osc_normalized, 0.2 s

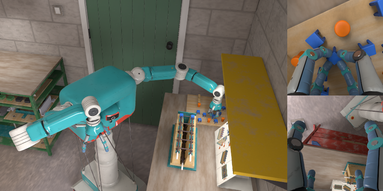R 322 -267 369, 0 1 -100, 0 100 1, 126, tips 0 -73 123, 72 0 123, 0 72 123, -72 0 123. L 472 620 39, -1 0 -100, -56 -83 0, 16, tips 0 14 123, 16 0 122, 0 -16 123, -14 0 122. Base. Camera 1027 -716 1287, -53 58 -62, 73 69 1

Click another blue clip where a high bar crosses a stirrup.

[0.000, 0.000, 0.000, 0.000, 0.000, 0.000, -1.00, 0.000, 0.000, 0.000, 0.000, 0.000, 0.000, 0.000, 0.000, 0.000, 0.000, 0.000, 0.000, 0.004, 0.001, 0.022, 0.000, 0.000, 0.000, 0.97, 0.000, 0.000, 0.000, 0.000, 0.000, 0.000, 0.000, 0.000, 0.000, 0.000, 0.000, 0.000, 0.000, 0.000, 0.000]
